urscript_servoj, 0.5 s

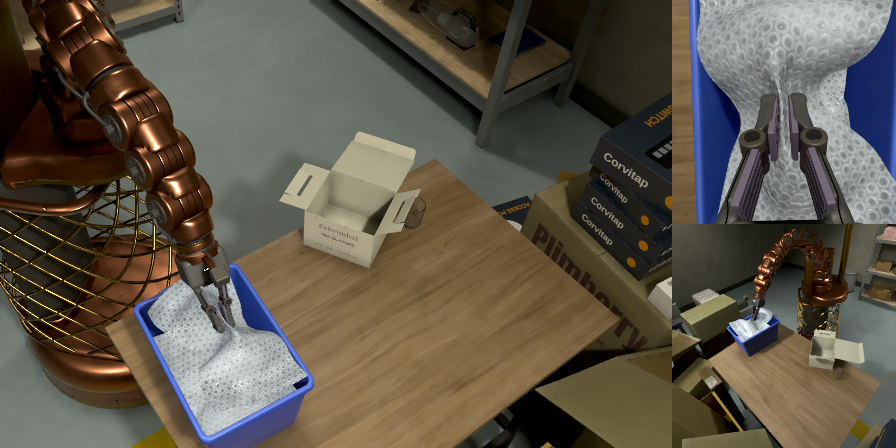R joints 35 11 15 21 -35 11 -165, 495 -509 223, 34 -36 -87, -73 -68 0, 6. Torso joints 569. Camera 717 -1127 1215, -5 66 -75, 99 14 6
servoj([0.6055, 0.1934, 0.2546, 0.3660, -0.6182, 0.1901, -2.8862])
rq_move(238)
set_torso([0.569])

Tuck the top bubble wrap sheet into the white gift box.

servoj([0.5222, 0.1420, 0.1946, 0.4176, -0.6010, 0.1789, -2.8090])
rq_move(241)
